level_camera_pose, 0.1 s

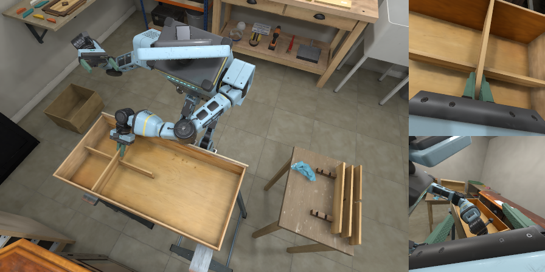R -437 656 734, 65 7 -76, -67 -43 -61, 110. L -413 979 470, -23 77 -60, -93 -1 35, 9. Base. Camera 1093, 2 86 51, 100 -2 0
R391664433565507424433457439110 L397745368477577440407499535009 B500500500

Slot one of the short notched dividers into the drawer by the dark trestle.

R390664433565507424433457439110 L397751367477578441407499536000
